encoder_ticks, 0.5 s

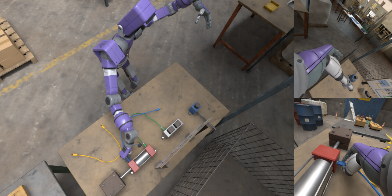R joints 56 41 -2 51 -3 -69 96, 535 -648 50, 40 -11 -91, -26 -97 0, 1, tips 9 40 121, 14 68 127, 7 45 63, -10 43 55. L joints 83 73 -8 103 89 -91 94, 465 351 514, 43 -78 -45, -73 -60 33, 96, tips 15 12 123, 21 -106 124, 4 -106 125, -13 -107 122. Torso joints 480. Base. Camera 627 -703 1404, -17 36 -92, 83 56 6
2686,2509,2031,2632,2009,1264,3141,1,9,40,121,14,68,127,7,45,63,-10,43,55,2998,2879,1951,3219,3057,1016,3120,96,15,12,123,21,-106,124,4,-106,125,-13,-107,122,480,0,0,2048

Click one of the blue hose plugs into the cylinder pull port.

2649,2534,2057,2700,2039,1232,3116,21,15,20,124,15,78,126,7,44,67,-10,42,60,2997,2880,1952,3219,3058,1016,3120,96,15,12,123,21,-106,124,4,-106,125,-13,-107,122,480,0,0,2047
